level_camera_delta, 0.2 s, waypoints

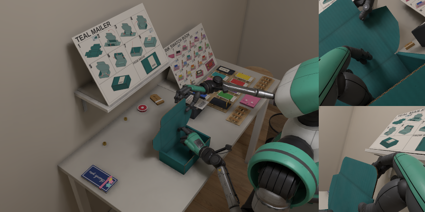R 97 898 1070, -58 53 -62, -64 -77 -6, 56, tips 15 11 124, 24 82 125, 6 82 125, -10 40 66, -21 39 59. L 113 1055 993, -45 68 58, 41 73 -54, 96, tips 14 11 123, 24 -106 124, 6 -106 125, -10 -40 66, -21 -39 59. Base. Camera 1112, -1 64 76, 100 1 0

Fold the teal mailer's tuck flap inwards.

R501502499510501513500t500500500i500500500m500500500r500500500l500500500 L497513501501500501500t502515493i500501500m500500500r500500500l500500500 B500500500
